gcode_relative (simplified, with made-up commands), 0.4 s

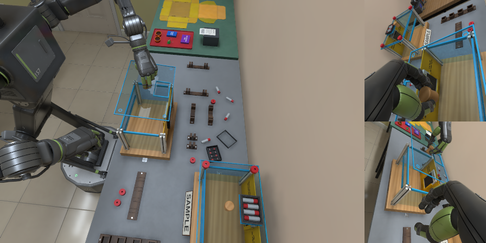R 393 -324 311, 3 8 -100, 42 90 9, 25, tips 15 27 124, 24 66 125, 6 67 125, -10 40 66, -21 39 60. L 502 14 276, 0 1 -100, -51 86 1, 16, tips 16 -30 124, 24 -61 125, 6 -60 126, -10 -43 56, -22 -42 51. Base. Camera 701 -570 892, -3 55 -83, 100 9 3

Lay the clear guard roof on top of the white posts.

T1 G91 G1 X0.0 Y0.0 Z0.0 A0.0 B0.0 C0.0 S24.7
T2 G91 G1 X-0.1 Y-49.7 Z-12.9 A-0.1 B-0.4 C-0.7 S1.0
